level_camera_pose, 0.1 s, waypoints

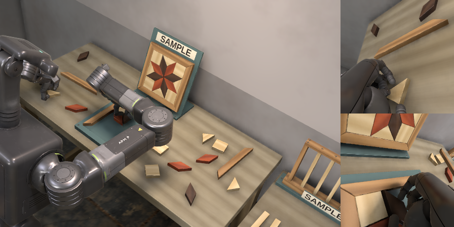R -59 1048 1122, -1 100 3, 99 0 11, 17, tips 18 24 107, 18 68 108, 6 45 63, -10 43 56, -22 42 51. L -379 1067 1238, 0 100 0, -31 0 -95, 25, tips 17 -19 106, 17 -75 107, 6 -44 74, -10 -40 66, -22 -39 59. Base. Camera 1074, 7 67 74, 99 -10 0
R485762530499600503599500511017t500500500i500500500m500500500r500500500l500500500 L405767560500600500469500405025t500500500i500500500m500500500r500500500l500500500 B500500500

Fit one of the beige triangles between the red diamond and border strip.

R485763531499600503599500511003t500507497i500492497r501499500l501499500 L405767559500600500470500405025t500501501i500500501m500500498r500501499l501500500
